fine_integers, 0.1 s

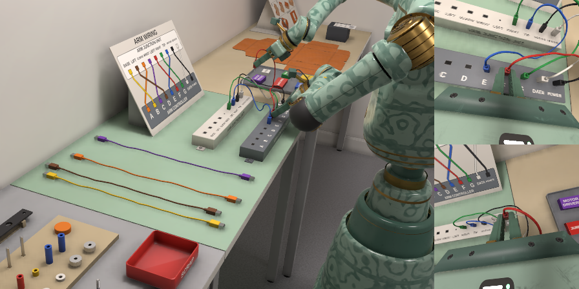R 567 -208 159, 71 1 -70, 1 -100 0, 11. L 435 -28 62, 71 1 -70, 1 -100 -1, 11. Base. Camera 68 1526 729, 30 -84 -45, -92 -38 7
56735,-20847,15871,-28935,-122,-12157,1086,43526,-2754,6162,-28902,-94,-12074,1084,0,0,0

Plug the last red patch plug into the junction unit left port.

56769,-20855,15852,-28937,-122,-12151,0,43562,-2759,5420,-28932,-92,-12048,0,3,0,-1
